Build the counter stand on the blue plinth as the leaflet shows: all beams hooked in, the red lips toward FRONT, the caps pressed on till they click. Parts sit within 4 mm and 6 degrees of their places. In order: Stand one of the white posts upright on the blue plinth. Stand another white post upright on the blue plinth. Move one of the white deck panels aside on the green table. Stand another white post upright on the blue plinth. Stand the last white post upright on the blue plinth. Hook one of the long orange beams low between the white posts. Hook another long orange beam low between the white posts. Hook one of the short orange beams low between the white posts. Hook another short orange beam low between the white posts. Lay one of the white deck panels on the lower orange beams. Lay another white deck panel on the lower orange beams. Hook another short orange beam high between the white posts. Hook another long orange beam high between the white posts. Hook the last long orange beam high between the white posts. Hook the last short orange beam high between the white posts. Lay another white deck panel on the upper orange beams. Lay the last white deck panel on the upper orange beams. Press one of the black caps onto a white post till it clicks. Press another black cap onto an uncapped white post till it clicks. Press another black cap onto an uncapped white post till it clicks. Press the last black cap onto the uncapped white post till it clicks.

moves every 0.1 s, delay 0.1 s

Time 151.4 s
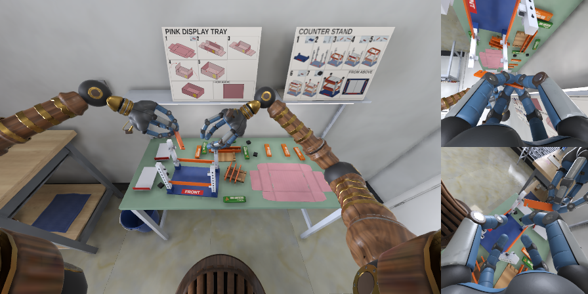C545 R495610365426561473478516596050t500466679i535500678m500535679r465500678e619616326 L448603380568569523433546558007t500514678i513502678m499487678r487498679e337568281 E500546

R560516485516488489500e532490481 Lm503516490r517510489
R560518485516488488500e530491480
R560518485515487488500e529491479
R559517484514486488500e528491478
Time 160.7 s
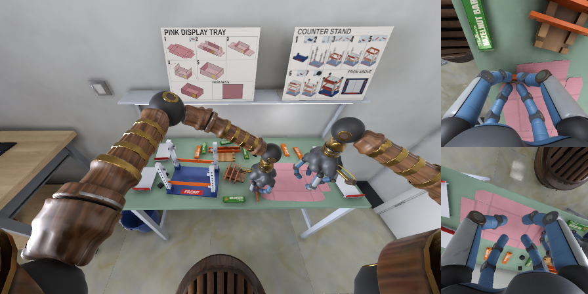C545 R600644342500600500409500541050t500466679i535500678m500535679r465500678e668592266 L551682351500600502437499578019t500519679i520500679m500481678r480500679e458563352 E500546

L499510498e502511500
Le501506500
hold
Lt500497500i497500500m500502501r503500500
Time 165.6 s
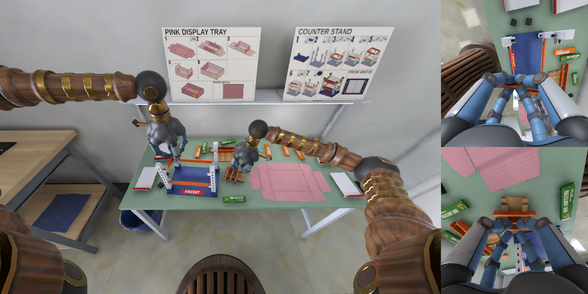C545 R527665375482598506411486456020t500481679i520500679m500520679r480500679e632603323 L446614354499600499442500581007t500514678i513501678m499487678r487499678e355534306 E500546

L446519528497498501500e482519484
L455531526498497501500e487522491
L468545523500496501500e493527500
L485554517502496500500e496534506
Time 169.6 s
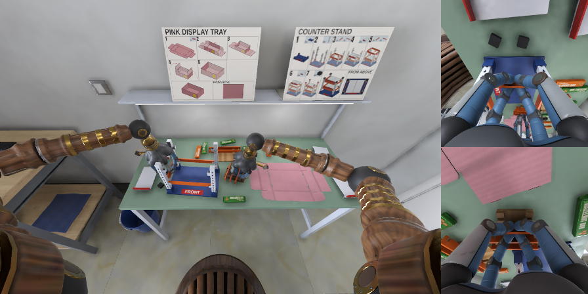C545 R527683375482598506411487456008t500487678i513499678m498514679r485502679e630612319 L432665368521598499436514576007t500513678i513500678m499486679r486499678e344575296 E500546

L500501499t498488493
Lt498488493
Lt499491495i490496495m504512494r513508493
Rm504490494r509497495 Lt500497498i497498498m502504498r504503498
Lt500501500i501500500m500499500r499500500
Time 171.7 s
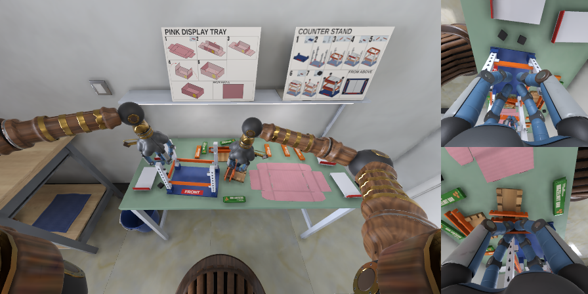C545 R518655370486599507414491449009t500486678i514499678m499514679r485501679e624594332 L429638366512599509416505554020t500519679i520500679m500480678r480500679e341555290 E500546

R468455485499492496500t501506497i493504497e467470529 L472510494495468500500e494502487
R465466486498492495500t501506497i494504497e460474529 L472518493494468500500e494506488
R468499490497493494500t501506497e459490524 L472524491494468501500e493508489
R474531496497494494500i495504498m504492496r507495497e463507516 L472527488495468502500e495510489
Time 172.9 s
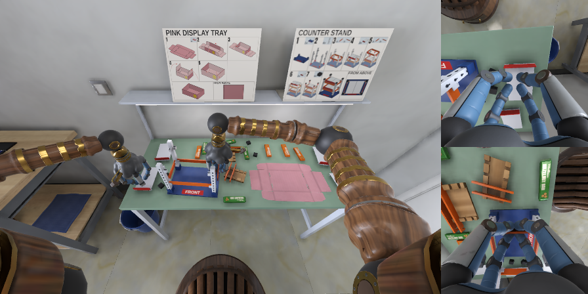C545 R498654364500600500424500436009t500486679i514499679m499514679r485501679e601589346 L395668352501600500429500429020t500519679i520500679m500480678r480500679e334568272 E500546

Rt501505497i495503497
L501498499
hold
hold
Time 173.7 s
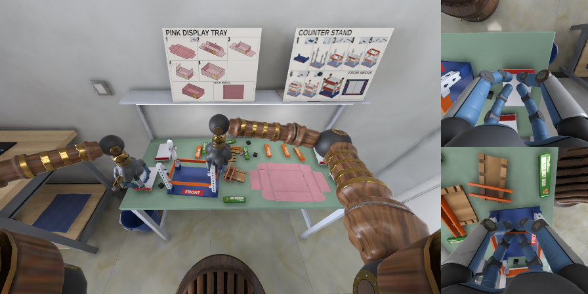C545 R497657365496600499417496444009t500486678i514499678m499514679r485501679e601593344 L395673350500600500430500429019t500519679i520500679m500480678r480500679e334571271 E500546

R497502497 L500513495e501507502
R498500494500498501500 L501515498e502509505
R497500496500493502500 L501516499e502510505
R497501499501491503500 L501515499t500497500i498500500m500502500r503500500e502512504
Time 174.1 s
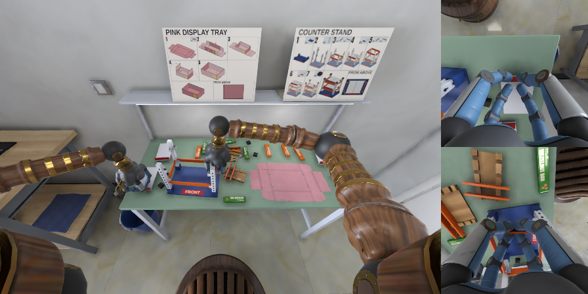C545 R495658364494600499418494443009t500486678i514499678m499514679r485501679e602594344 L395680349500600500430500429019t500519679i520500679m500480678r480500679e334573272 E500546

R498501500501492504500 L501509499t500495500i495500500m500504500r505500500
R499501499500494505500 Lt500495500r505500500
R501503500500496506500 Lt500495500i495500500m500504500r504500500
R503505501501499507500 Lt500500499i495500500m500504500r505500500
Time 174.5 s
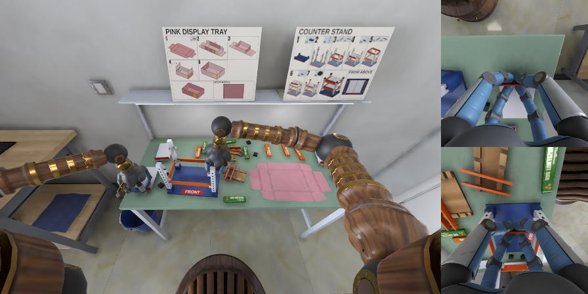C545 R494659364487599498425489435009t500486678i514499678m499514679r485501679e605596342 L395682349500600500430500429011t500515680i516500679m500484679r485500679e334575272 E500546

R503506500501500507500 Lt500501499i499500500m500505500r500501500
R503507499501500506500 Lt500496499i496500498m500502499r503500499
R501510499 Lt500490496i490499494m500508495r509500495
R500513499 Lt500486493i484499490m501513491r516500490
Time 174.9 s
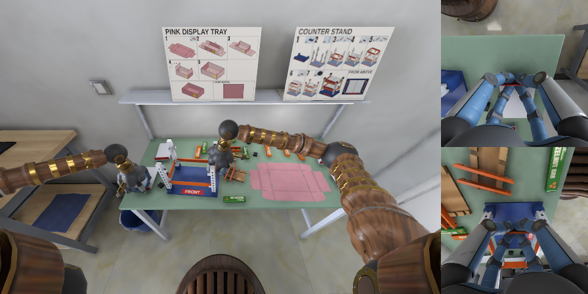C545 R494662364479598500426484435009t500486678i514499678m499514679r485501679e609602338 L394681349500600500430500429008t500514679i513501679m499486679r486499679e334575272 E500546

R499509499 Lt500487492i483499489m501516489r518501488
Rt501505498i494503497m504492496r507495496 Lt500488493i484499490m501516490r517502489
Rt501505497m504491495r508495495 Li485499491r516502490
Rt501506497i494504497m504490494r509495495 Lr516503491
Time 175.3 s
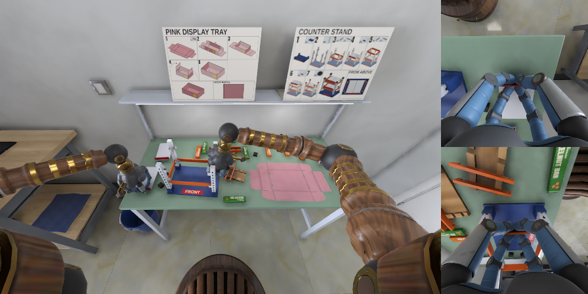C545 R494664365479598500426484435008t500487678i513499678m499514679r485501679e609603338 L395682349500600500430500429005t500512678i512501678m499487677r488498678e334575272 E500546

Rt501504498i496503498m503493496r507496497
Rt500501499i499501499m501498499r502499499
Rt500499500i501500500m500501500r499500500
Rt500498500i502500500m500501500r499500500
Rt500498500i502500500m501502500r498499500
Rt500497500i503500500m501503500r498499500
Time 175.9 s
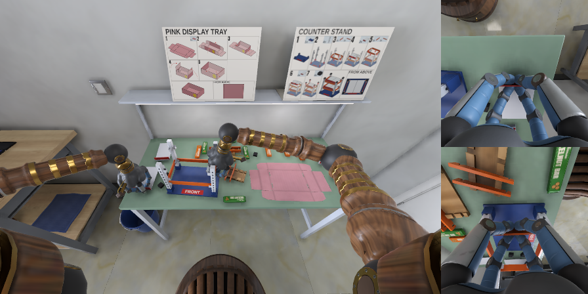C545 R494665364479598500426484435012t500485678i515498678m498516679r483502679e609603338 L395682349500600500430500429006t500512678i512501678m499487677r488498678e334575272 E500546

Rt500496500i504500500m501504500r496499500
Rr496499500
Rm500503500 Li485498492r516504490
Ri501501501m501502500r499500500
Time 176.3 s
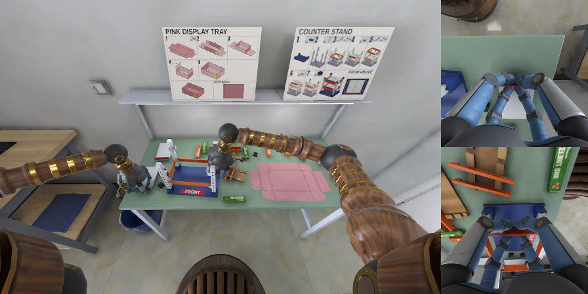C545 R494665364479598500426484435019t500481678i518498678m499520679r480501679e609603338 L395682349500600500430500429006t500512678i512501678m499487677r488498678e334575272 E500546

R501497499t500499501i501501501m501501500r500499500 L501497499
R501486499i501501501 L502484499
R501473499e497483507 L504468499
R499460497501502498500i501501500e493473512 L509453499501500500500
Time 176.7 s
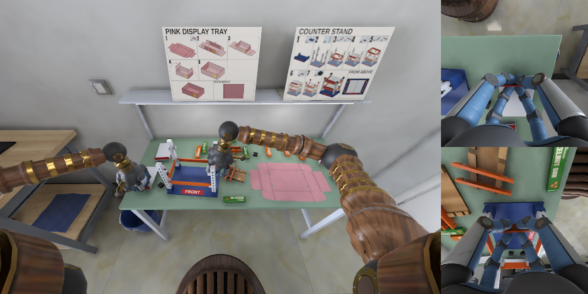C545 R494659364479598500426484435021t500480679i519499679m500521679r479500679e609600339 L395675349500600500430500429006t500512678i512501678m499487677r488499678e334571271 E500546

R499451495502505496500e489468515 L513444499502501500500r517505490
R511449494501510495500e498468510 L516440499503501499500
R527452493500514495500e512472501 L518439499
R545466491498517496500e529483489 L520440499502501499500
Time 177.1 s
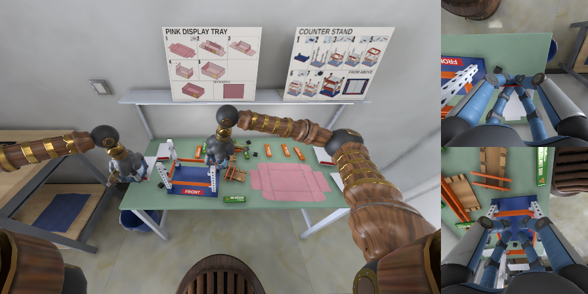C545 R499638362486599504416491446021t500480679i520500679m500521679r479500679e611586342 L402650349501600504429503429006t500512678i512501678m499487677r488499678e334556270 E500546

R558483489497519497500e540492479 L523441499503501499500
R563495488497519498500e546500471 L526442499503501499500
R563501487497518498500e547504466 L530444499502501499500t499489494i486497491r518505489
R562504486496517498500e546506462 L538452498502502500500
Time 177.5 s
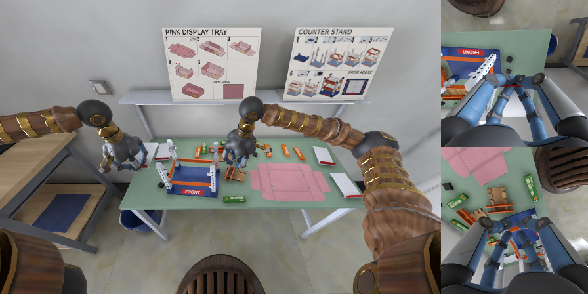C545 R524633358490599505404492472021t500480679i520500679m500521679r479500679e630585330 L412624349501600508428507431006t500512678i512501678m499487677r488499678e336542271 E500546

R562506486496517498500e543507459 L547461497502502500500e517474531
R562507486497516498500e543497455 L555475497501502500500e522479542
R562508485497516498500e544482452 L561489496500503500500e528485551
R562508485498517497500e540485450 L561504496499503500500e533493557
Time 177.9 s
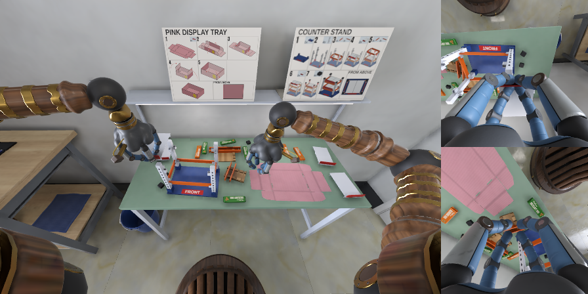C545 R551636352493600502400493497021t500480679i520500679m500521679r479500679e650583310 L435613348500599510426507433006t500512678i512500678m499487677r488499678e345532288 E500546

R562507485498516497500e534497448 L557517496498502500500e534502558
R561507486498516498500e529503446 L545534497498502500500e530514552
R560508486498516498500e525503446 L531548498497501500500e522526542
R558508485498516497500e521502448 L512555499496499499500e511534527
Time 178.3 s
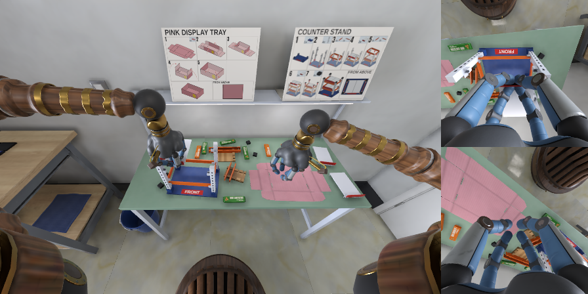C545 R578640347496600501402496522021t500480679i520500679m500521679r479500679e664583285 L454627347499600506424503435006t500512678i512500678m499487677r488499678e357537311 E500546

R555507486499515497500e516500452 L498554500496499499500e500535514
R544505488499512497500 L490545500497499499500e496531505
R532503491499509498500 L488533500498499499500t499489494i487496492m502515491r518506489e495524500
R517501495500505499500 L492518500t499489494
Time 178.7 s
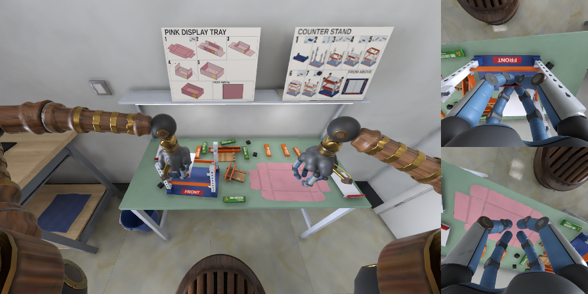C545 R599643342499600500408499540021t500480679i520500679m500521679r479500679e670584266 L452648348500600500425500433006t500512678i512500678m499487677r488499678e357550315 E500546

R505500498500502499500 Lt499489494
Lt499489494
Lt499489494
Lt499489493
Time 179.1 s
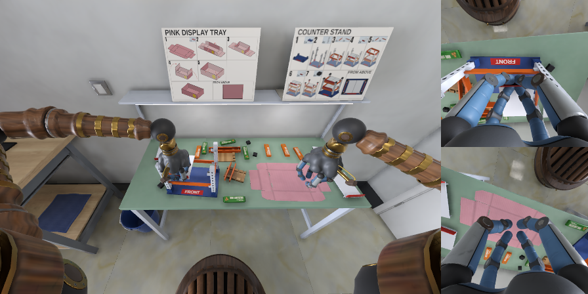C545 R600643342500600500409500542021t500480679i520500679m500521679r479500679e670584265 L452649348500600500425500433006t500512679i512500678m499487678r488499678e357551314 E500546

Lt498489493r518507488
R498499499 L498499499t498489494
L497499499t498489494
R498499499 Lt498489494
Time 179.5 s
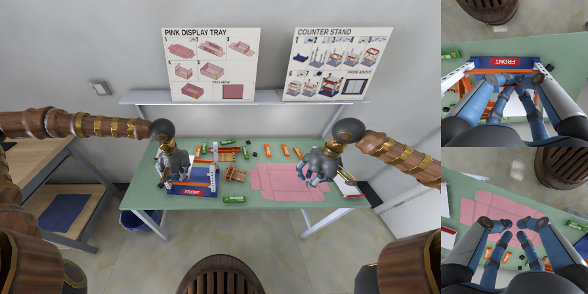C545 R600643342500600500409500541021t500480679i520500679m500521679r479500679e670584265 L451649348500600500425500433006t500512679i512500678m499487677r488499678e356551314 E500546

Lt498489494m503515491
Lt498489494
Lt498489494
L499502500499500501500t498489494
L499505500497501502500t498489494
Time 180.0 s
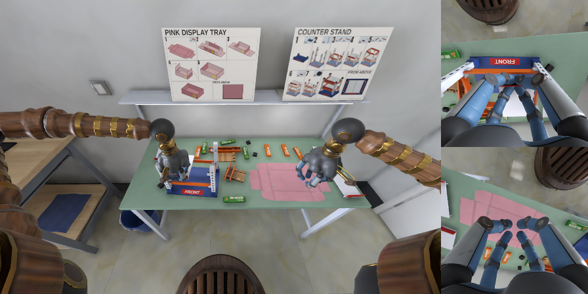C545 R600643342500600500409500541021t500480679i520500679m500521679r479500679e670584266 L451649348500600500425500433006t500512679i512500678m499487677r488499678e357551314 E500546

L499508500497501502500t498489494
L499510500t498489494
L500509500t498489494
L500506501500500500500t498489493i487496493
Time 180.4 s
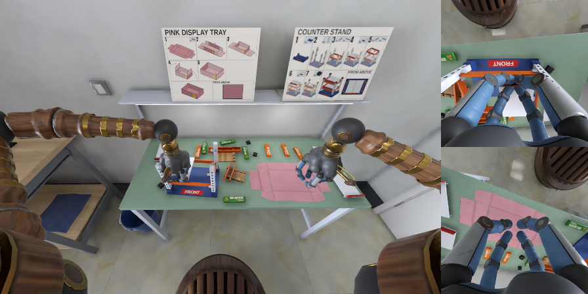C545 R600643342500600500409500541021t500480679i520500679m500521679r479500679e670584265 L451653348498600496425496434006t500512679i512500678m499487677r488499678e358554316 E500546

L499505501t498489493
L499505500t498489493r518508488
L500505499t498489494
L500505499t498489494
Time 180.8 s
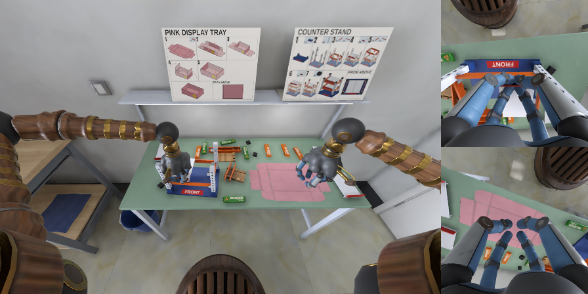C545 R600643342500600500409500541021t500480679i520500679m500521679r479500679e670584265 L451656349498600496425496434006t500512678i512500678m499487677r488499678e359555317 E500546

L499506498t498489493
L499507498t498489493e502502502
L499505498t498489493
L499502499t498489494
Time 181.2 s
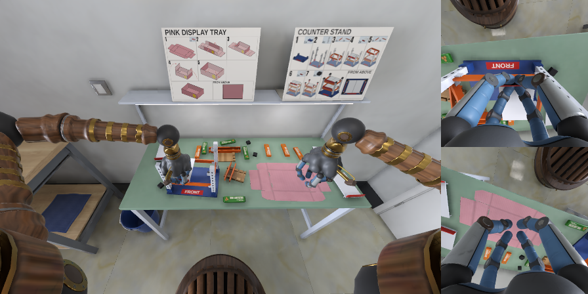C545 R600643342500600500409500541021t500480679i520500679m500521679r479500679e670584266 L451658348498600496425496434006t500512678i512501678m500487677r488499677e359556318 E500546

Lt498488494i487495492
Lt498488494
Lt498488493
Lt499494497i493497497m501507496r509504495
Lt500501500i500500501m500501500r501500500
Li501500500m500499500r499500500
Lt500502500i502500500m500498500r498500500
Lt500502499i502499499
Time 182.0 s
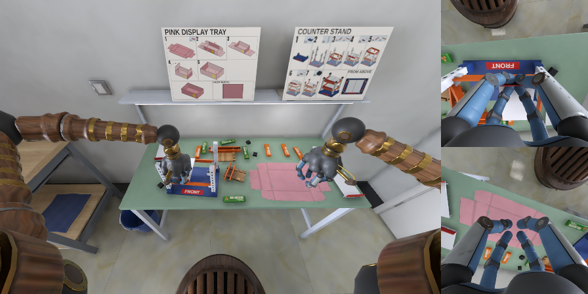C545 R600643342500600500409500541021t500480679i520500679m500521679r479500679e670584266 L451658349498600497425496434009t500514679i514501679m499486677r487499677e359556318 E500546

Lt500503499i503499499m500497500r497501500
Lt500506500i506499500m501492501r493501501
Lt500506500i507499501m501490502r491501502
Lt500503500i505499501m501489503r489501503
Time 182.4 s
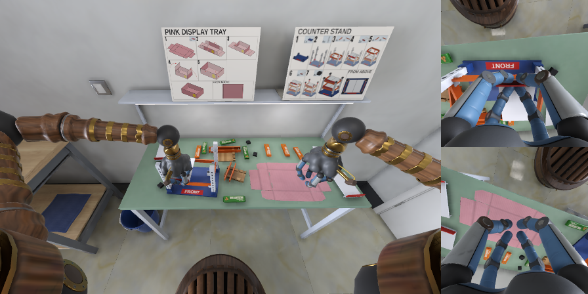C545 R600643342500600500409500541021t500480679i520500679m500521679r479500679e670583266 L451658348498600497425496434018t500520679i519501678m499483676r484499676e359556318 E500546

Li502499501m501490504r490501504
L499494499i499500500m501495503r495501502
L499482499t500496498i494500497m500502499r503501499
L500468503499499501500t500492496i488500493m500512494r512500494
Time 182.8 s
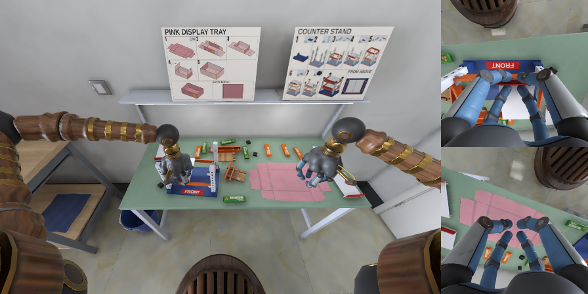C545 R600643342500600500409500541021t500480679i520500679m500521679r479500679e670583265 L451655348498600497425496434023t500520678i519500678m500477678r478500678e359554317 E500546

L502457511500498501500t500489494i484500491m500517491r518500491e506473501
L499452521500496501500t500502502i504500503m500499503r498500503e508470501
L491451529500495501500t500503502i504500503m500496503r496500503e504474497
L477458531500495500500t500506504i509500505m500493505r492500505e496481489
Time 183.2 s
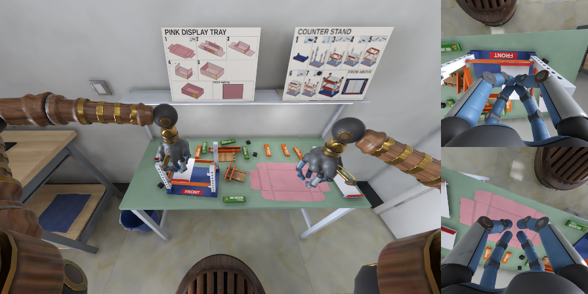C545 R600643342500600500409500541021t500480679i520500679m500521679r479500679e670584266 L450635357496600497429495430014t500517677i515500676m500483677r485500677e360542316 E500546

L460469528501495499500t500503502m500497502e483489477
R498498499 L448482524503496498500i504500502e475498469
L441496520503497497500e472507466
L443511520503497497500e475517471
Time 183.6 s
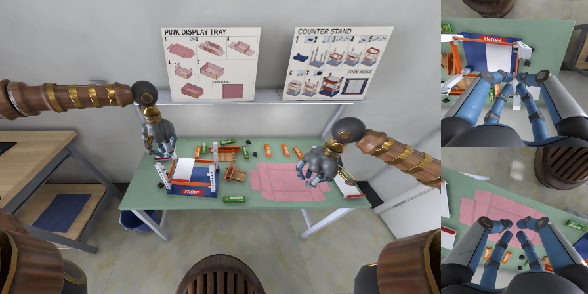C545 R600643342500600500409500541021t500480679i520500679m500521679r479500679e670584266 L429627368499600499433499426020t500519679i519500679m500480679r481500679e351540303 E500546

L449524524503498498500e483521482
L459534530502498499500e493524497
L470540535
L478544537500499501500
